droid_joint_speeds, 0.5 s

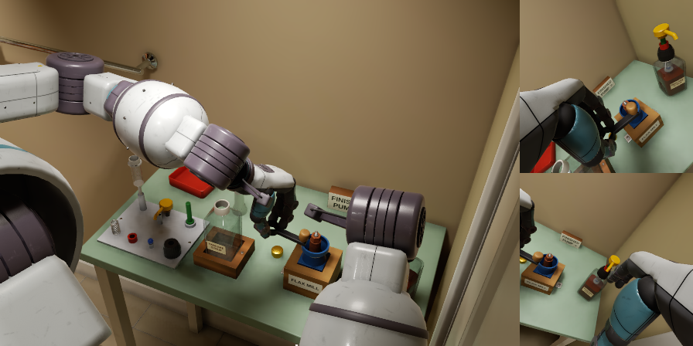R joints 4 48 29 131 53 -91 14, 484 -478 255, 0 0 -100, 100 0 0, 119, tips 21 -14 152, 30 130 154, 6 130 155. L joints 86 7 -89 112 36 -100 94, 526 -233 199, 0 0 -100, -100 9 0, 19, tips 22 -40 152, 34 -80 154, 8 -79 154. Torso joints 540. Camera -101 -635 918, 65 44 -62, 57 -82 0

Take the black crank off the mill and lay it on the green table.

[0.00, 0.00, 0.00, 0.00, 0.00, 0.00, 0.00, 0.00, 0.000, 0.000, 0.000, 0.000, 0.000, 0.000, 0.000, 0.000, 0.000, -0.18, 0.12, -0.24, 0.09, -0.26, 0.13, 0.13, 0.96, -0.002, -0.001, 0.002, 0.000, 0.000, 0.000, 0.000, 0.000, 0.000, 0.000]
